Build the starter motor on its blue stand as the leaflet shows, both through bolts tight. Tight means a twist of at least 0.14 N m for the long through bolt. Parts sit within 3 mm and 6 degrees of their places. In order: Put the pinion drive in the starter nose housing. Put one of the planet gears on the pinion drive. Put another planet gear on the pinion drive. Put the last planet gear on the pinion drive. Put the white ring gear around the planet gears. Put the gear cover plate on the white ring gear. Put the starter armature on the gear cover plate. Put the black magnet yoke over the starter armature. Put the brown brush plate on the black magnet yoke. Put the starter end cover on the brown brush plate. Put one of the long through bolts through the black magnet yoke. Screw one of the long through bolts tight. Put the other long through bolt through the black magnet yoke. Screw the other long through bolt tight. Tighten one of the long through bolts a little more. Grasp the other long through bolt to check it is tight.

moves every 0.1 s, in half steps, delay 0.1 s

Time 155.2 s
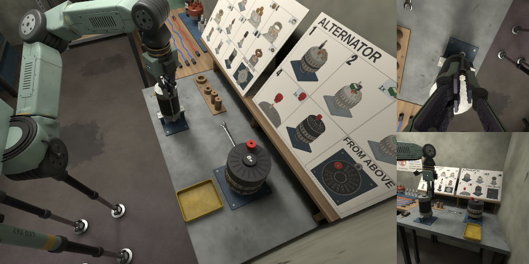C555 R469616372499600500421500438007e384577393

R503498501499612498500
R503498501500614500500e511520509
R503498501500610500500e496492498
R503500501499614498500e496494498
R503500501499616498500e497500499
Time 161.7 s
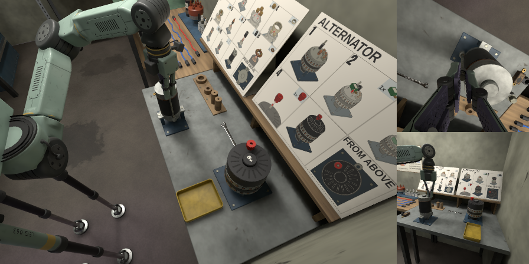C555 R469616372500600500432500573006e387585396

R502500499499612498500e501504502
R502500499499612498500e500500500
R502500499500610500500e497498499
R502500499500612500500e500498500
R502500499500612500500e501502502
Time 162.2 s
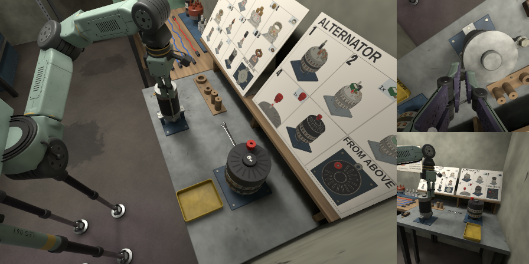C555 R469616372500600500527500596006e388586397

R502500499500612500500e499496498
R500500500500610500500e497500499
R500500500500612500500e500500500
R500500500500612500500e497498499
R500500500500610500500e500502500
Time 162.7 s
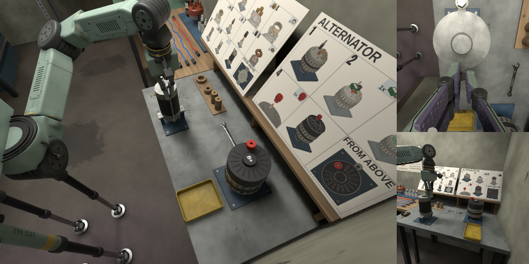C555 R470617372500600500596500526006e388586397

R500500500500610500500e499498498
R500500500500612500500e500500500
R500500500500612500500e500498500
R500500500500610500500e497496499
R498500501500610500500e501504502
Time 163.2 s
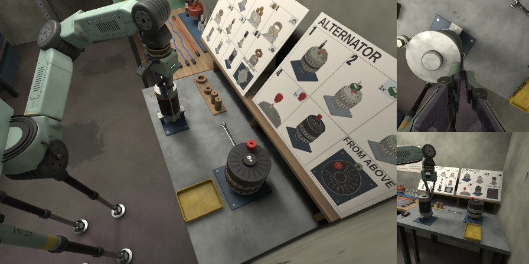C555 R469617372500600500573500431006e388585397

R498500501500596500510
R501500502500520500500e500500500
R501500502500438500500
R500500500500394500500
R500500500500388500500
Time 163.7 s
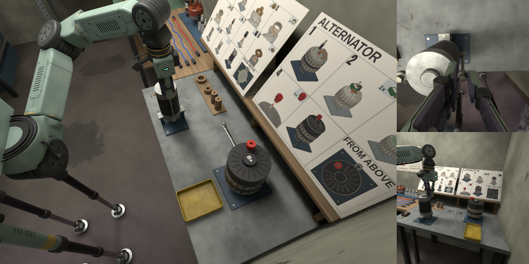C555 R469617372500600500543500410016e387584396

R500500500500388500500e483464482
R500500500500388500500e489476488
R500500500500384500500e496494498
R501500502500386500500e501506504
R500500500500386500500e497500499
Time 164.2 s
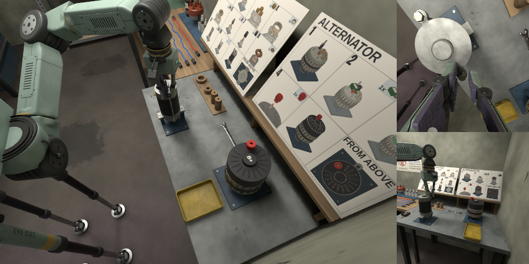C555 R469617372500600500600500491016e384577393

R500500500500386500500e497500499
R498498501500388500500e499506503
R498500501500386500500e498500501
R500500500500386500500e498502501
R500500500500386500500e498496497
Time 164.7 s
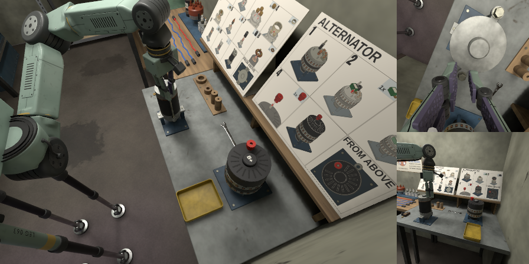C555 R469617372500600500558500581016e384577393

R500500500500386500500e499498498
R498500501500386500500e499504503
R497500499500386500500e498500501
R500500500500386500500e499498498
R500500500500386500500e504504502
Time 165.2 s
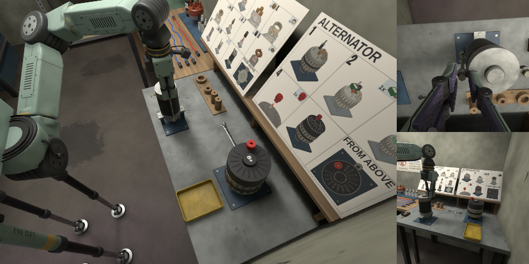C555 R469617372500600500459500591016e384577393

R500500500500388500500e502500499
R499500498500388500500e499498498
R499500498500386500500e504504502
R500500500500386500500e503500501
R502500499500386500500e502498499
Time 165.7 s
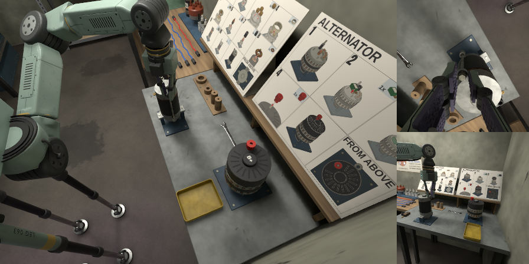C555 R469617372500600500401500511016e384577393

R500500500500386500500e501496497
R500500500500394500500e499492496
R500500500500434500500
R500500500500476500500
R500500500
